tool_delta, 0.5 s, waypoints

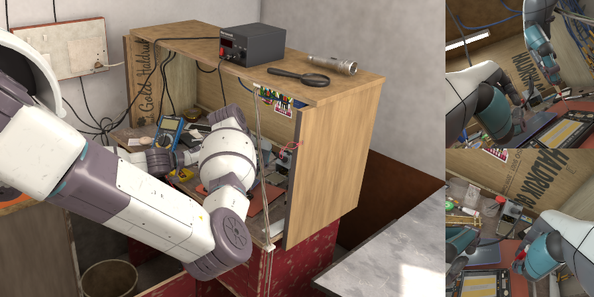R 116 732 1210, -1 100 7, 87 -2 49, 0, tips 22 44 153, 24 70 155, 9 56 79. L 45 764 1284, 73 65 21, -57 75 -34, 0, tips 24 -45 133, 27 -72 136, 9 -54 92. Base. Camera 1592, 1 47 88, 100 -3 0

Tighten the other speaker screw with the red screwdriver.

R503502501507505410500t502513496i502486495 L499501500500500500500t500500500i500500500m500500500 B500500500
